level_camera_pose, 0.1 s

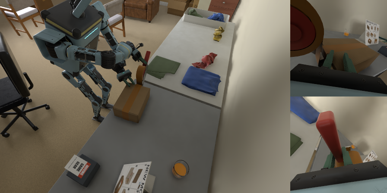R 26 710 911, 69 26 -68, -16 -86 -49, 22. L -84 788 757, 60 17 -78, -79 -2 -61, 31. Base. Camera 905, 2 78 63, 100 -3 0
R507677478569526432484414451022 L479697439560517422421498439031 B500500500

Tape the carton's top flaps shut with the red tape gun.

R506681476568524431485412454000 L479700439560520423421498438031
